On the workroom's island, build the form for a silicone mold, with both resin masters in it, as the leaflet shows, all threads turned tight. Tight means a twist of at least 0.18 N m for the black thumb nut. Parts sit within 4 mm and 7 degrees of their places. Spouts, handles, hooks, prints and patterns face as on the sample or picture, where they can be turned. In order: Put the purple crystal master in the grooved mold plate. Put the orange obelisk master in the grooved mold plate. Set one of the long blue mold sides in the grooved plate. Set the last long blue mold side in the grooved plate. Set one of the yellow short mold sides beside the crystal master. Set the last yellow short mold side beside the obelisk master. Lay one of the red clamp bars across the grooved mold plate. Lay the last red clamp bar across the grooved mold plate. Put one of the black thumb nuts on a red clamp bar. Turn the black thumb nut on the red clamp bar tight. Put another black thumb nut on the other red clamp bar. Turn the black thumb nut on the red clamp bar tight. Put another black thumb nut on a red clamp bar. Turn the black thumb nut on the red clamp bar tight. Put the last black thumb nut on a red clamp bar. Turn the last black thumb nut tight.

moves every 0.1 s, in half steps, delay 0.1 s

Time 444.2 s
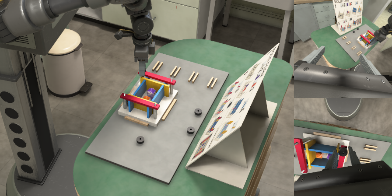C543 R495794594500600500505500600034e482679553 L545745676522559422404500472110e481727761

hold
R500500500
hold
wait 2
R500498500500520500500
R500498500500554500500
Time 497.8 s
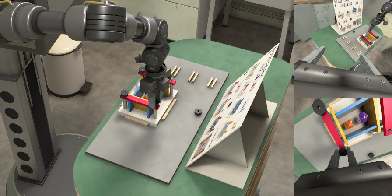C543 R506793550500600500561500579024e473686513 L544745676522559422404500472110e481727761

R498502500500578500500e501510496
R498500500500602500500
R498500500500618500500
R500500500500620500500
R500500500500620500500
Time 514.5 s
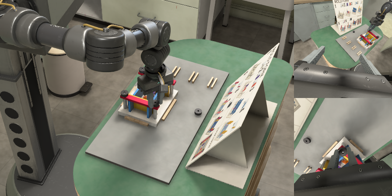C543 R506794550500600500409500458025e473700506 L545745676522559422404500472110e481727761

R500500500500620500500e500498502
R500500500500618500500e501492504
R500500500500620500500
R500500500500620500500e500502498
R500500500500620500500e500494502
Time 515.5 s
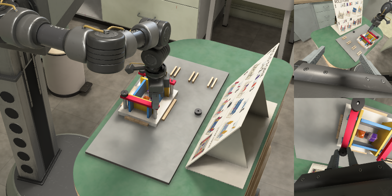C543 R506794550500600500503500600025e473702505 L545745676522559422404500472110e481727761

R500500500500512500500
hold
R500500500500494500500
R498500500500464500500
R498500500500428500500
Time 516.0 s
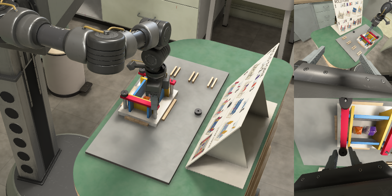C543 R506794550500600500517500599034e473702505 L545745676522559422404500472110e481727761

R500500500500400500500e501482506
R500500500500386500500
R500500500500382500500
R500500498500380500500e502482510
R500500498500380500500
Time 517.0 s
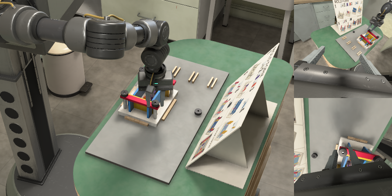C543 R506794550500600500401500487034e473693509 L545745676522559422404500472110e481727761

R500500500500380500500e503478518
R500500500500382500500
R500498500500382500500
R498498500500382500500e500498502
R498500500500382500500
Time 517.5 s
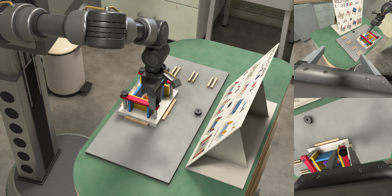C543 R506794550500600500462500407034e473689512 L545745676522559422404500472110e481727761

R500500498500382500500e500502498
R500500498500382500500e500502498
R500500500500380500500
R500500500500380500500e500502498
R500500500500382500500
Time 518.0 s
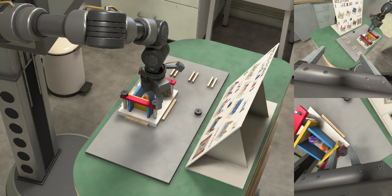C543 R506794550500600500562500421034e473688512 L545745676522559422404500472110e481727761

R500500500500380500500e500500500
R500500500500380500500e500504498
R500498500500380500500
R500500500500382500500
R500500500500382500500
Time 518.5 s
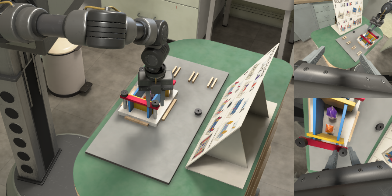C543 R506794550500600500599500514034e473689512 L545745676522559422404500472110e481727761

R500500500500386500500
R500498500500408500500
R500500498500436502500
R500500498500466500500
R500500500500488500500
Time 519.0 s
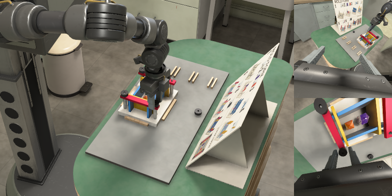C543 R506794550500600500554500584034e474685514 L545745676522559422404500472110e481727761

hold
hold
hold
R500500498500500500466
hold
hold
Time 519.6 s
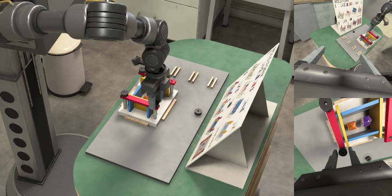C543 R506794550500600500549500587033e474685514 L545745676522559422404500472110e481727761

hold
hold
hold
R498500500498520500500
R498500500498554500500
R498500500500586500500e501510494
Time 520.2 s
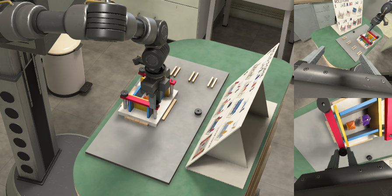C543 R506794550500600500558500582024e474685514 L545745676522559422404500472110e481727761

R498500500500606500500
R498500500500616500500
R500500500500618500500
R500500500500618500500
R500500500500620500500e501520494
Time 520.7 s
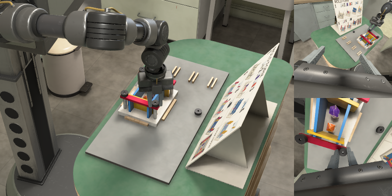C543 R506794550500600500600500500024e473689511 L545745676522559422404500472110e481727761

R500500500500618500500
R500500500500618500500
R500500500500618500500
R500500500500620500500e501518496
R500500500500620500500
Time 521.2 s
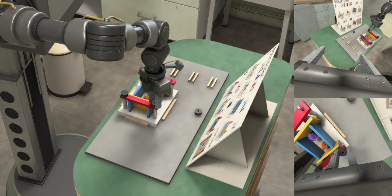C543 R506794550500600500551500414024e473695508 L545745676522559422404500472110e481727761

R500500500500620500500
R500500500500620500500
R500500500500618500500e499514494
R500500500500618500500
R500500500500620500500e500500500
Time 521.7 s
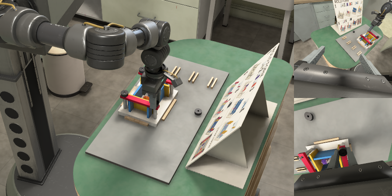C543 R506794550500600500451500413024e473699506 L545745676522559422404500472110e481727761

R500500500500618500500e500496502
R500500500500620500500
R500500500500620500500e500504498
R500500498500620500500e500494502
R500500498500620500500
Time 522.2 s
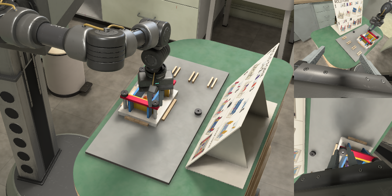C543 R506794550500600500400500499024e473701506 L545745676522559422404500472110e481727761

R500500498500618500500e500502500
R500500498500620500500e501492504
R500500498500620500500
R500500498500618500500
R500500500500620500500e500502500
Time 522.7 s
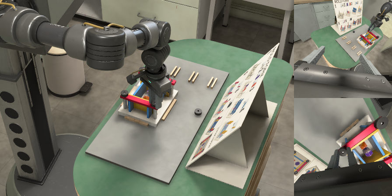C543 R506794550500600500449500586024e473700506 L545745676522559422404500472110e481727761

R498500500500604500500e501490504
R498500500500578500500
R498500500498548500510
R498500500498522500500
R500500500500494500500
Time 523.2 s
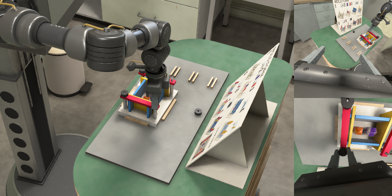C543 R506794550500600500516500599025e473701506 L545745676522559422404500472110e481727761

hold
hold
hold
hold
R498500498
hold
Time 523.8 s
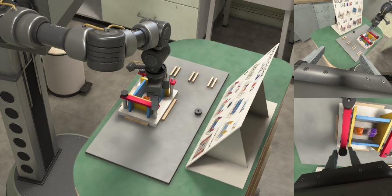C543 R506794550500600500512500599034e473701506 L545745676522559422404500472110e481727761

R498500498500496500500
R500500500500484500500
R500500500500448500500
R500500500500408500500e501484506
R500498500500386500500
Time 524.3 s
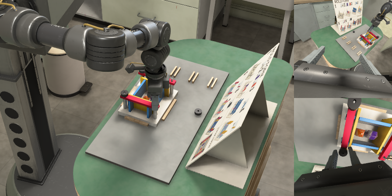C543 R506794550500600500497500600034e473700506 L545745676522559422404500472110e481727761

R500498500500386500500
R500500500500408500500e501484508
R500500500500436500500
R500500500500468500500
R500500500500488500500
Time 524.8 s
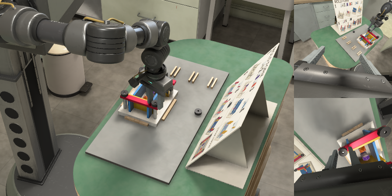C543 R506794550500600500423500564034e473696508 L545745676522559422404500472110e481727761

hold
R500500500500500500466
hold
hold
hold
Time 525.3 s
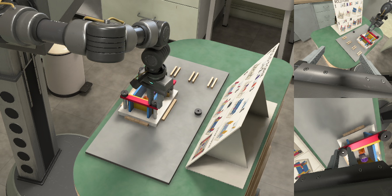C543 R506794550500600500420500560025e473696508 L545745676522559422404500472110e481727761

hold
R500498498500504500500
R500498498500508500500
R500498500500518500500
R500498500500526500500
R500500500500524500500
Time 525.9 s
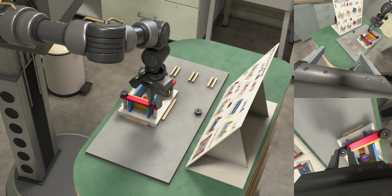C543 R506794550500600500424500565024e473696508 L545745676522559422404500472110e481727761

R500498500500518500500
hold
hold
hold
hold
R500500500500502500513
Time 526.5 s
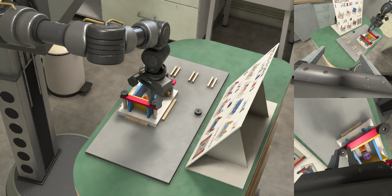C543 R506794550500600500431500572024e473697507 L545745676522559422404500472110e481727761

hold
hold
hold
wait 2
R500492500500496500500
R502482500500490500500
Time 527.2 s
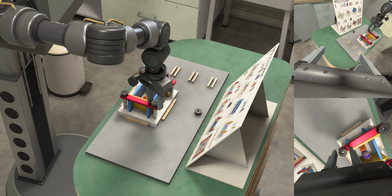C543 R506794550500600500432500573037e473697507 L545745676522559422404500472110e481727761

R511470502500476500500
R517464505500458500500
R528460507500434500500e502460520
R534464508500418500506e505458529
R542472508500406500500e509462537
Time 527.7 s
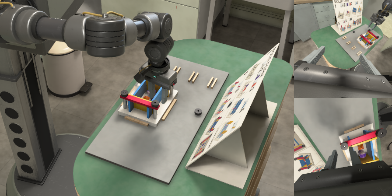C543 R509787551500600500413500550037e473691510 L545745676522559422404500472110e481727761

R545484512500400500500
R549496511500398500500
R551504513500398498500
R549512511502398498500
R547518512502396500500
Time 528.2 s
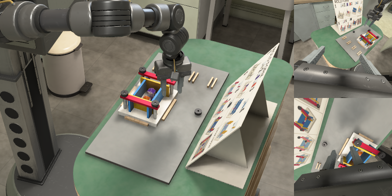C543 R521783554500600500406500467043e477685521 L545745676523559422404500472110e481727761

R545524510500396500500e524526540
R545530512500396498500e523536534
R543532510500398498500e522544531
R540536509500398498500e520546531
R536538508500396500500e518548531
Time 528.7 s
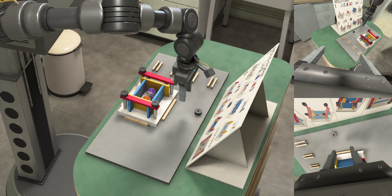C543 R532790557500600500467500406043e483692531 L545745676522559422404500472110e481727761

R532540508500398500500e516546534
R530544507500398498500e514548530
R526546507500402498500e512552532
R521542506500410500500e512550530
R519534505500424500500e509540529
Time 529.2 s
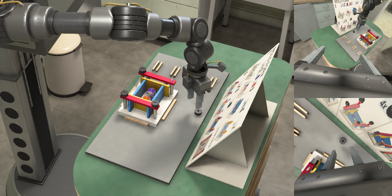C543 R541801559500600500553500415043e487705539 L545745676522559423404500472110e481728761

R514524501500446498500e505530517
R509516502500464498500e500522512
R504506501500482500500
hold
hold
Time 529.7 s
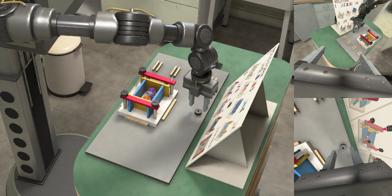C543 R544806560500600500584500446043e488712544 L545745676522559422404500472110e481727761

hold
hold
R500506500
R500516500
R500528500
R500532500
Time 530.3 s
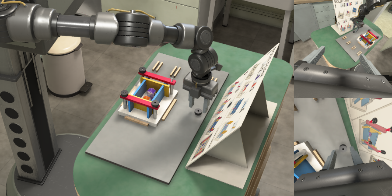C543 R544808560500600500584500446043e488713545 L545745676522559422404500472110e481727761

R500526500
R500516500
R500506500
hold
hold
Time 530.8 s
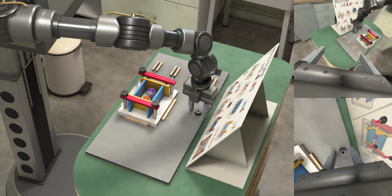C543 R544813560500600500584500446043e488717547 L545745676522559422404500472110e481727761

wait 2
R500500500500500500460
R498500500500500500460
R498500500500500500460
R500500498500500500464
hold
R500500500
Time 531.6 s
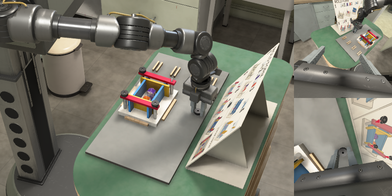C543 R544813560500600500584500446025e488717546 L545745676522559422404500472110e481727761

hold
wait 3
R500488500
R498474500500496500500
R492454503500486498500
R488438510500470500500e498448476
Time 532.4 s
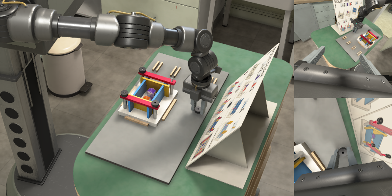C543 R544810560500600500585500448025e488716546 L545745676522559422404500472110e481727761

R477428520500448500500
R467426531500428502500
R459430542500410500500
R450444548500402502500
R443458553500396502500
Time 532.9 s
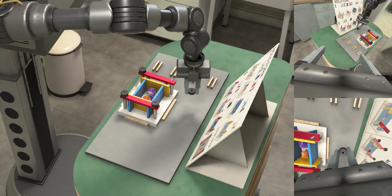C543 R537793567501600499600499504025e486698541 L545745676522559422404500472110e481728761

R441472556500398502500
R444486551500406502500
R451496544500420502500
R465504531502444500500
R479506520502464500500
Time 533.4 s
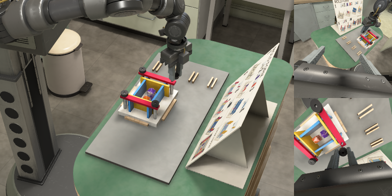C543 R523788580500600500567500575025e483685544 L545745676522559422404500472110e481728761

R490506510500482500500
hold
R500500500500500500500
hold
hold
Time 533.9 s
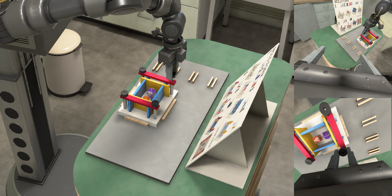C543 R521789582500600500557500582025e483684545 L545745676522559422404500472110e481728761

hold
R500504500
R500506500
R500510500
R500514500
R500516500
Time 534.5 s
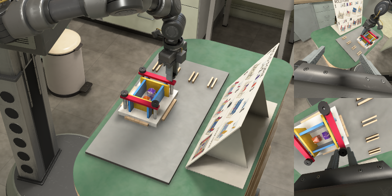C543 R521790582500600500558500582025e483685545 L545745676522559422404500472110e481728761

R500516498
R500512498
R500508500
R500504500
hold
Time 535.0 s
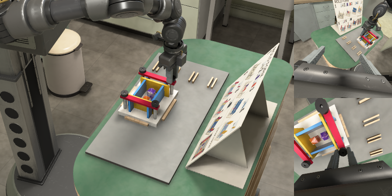C543 R521793582500600500558500582025e484687546 L545745676522559422404500472110e481728761

hold
R500502500502512500500
R500502500502530500500
R500502500502564500500
R500500500502598500500
R500500500502616500500
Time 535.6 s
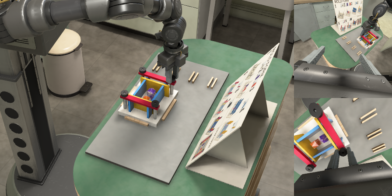C543 R521793582500600500574500567025e484689544 L545745676522559422404500472110e481728761

R500500500502620500500
R500500500502618500500
R500500500500620500500
R500500500500618498500
R500500500500620498500
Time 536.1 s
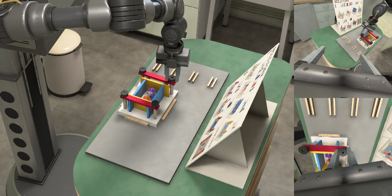C543 R521793582500600500596500471025e486696540 L545745676522559422404500472110e481728761

R500500500500620500500
R500500500500618500500e501510492
R500500500500618498500
R500500500500618500500e500498500
R500500500500618500500e500500500
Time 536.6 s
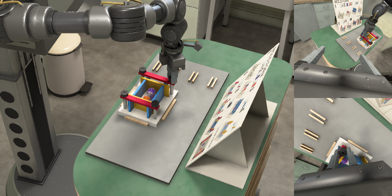C543 R521793582500600500523500403025e486701537 L545745676522559422404500472110e481727761

R500500500500620500500e501494506
R500500500500620500500
R500500500500618500500e501500504
R500500500500618500500e501498504
R500500500500620500500e498490502
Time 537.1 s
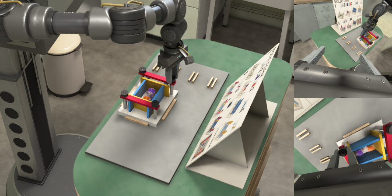C543 R521793582500600500428500431025e486702537 L545745676522559422404500472110e481727761

R500500500500618500500
R500500500500618500500e500500502
R500500500500618500500e501496504
R500500500500620500500e500498502
R500500500500620500500e500500500
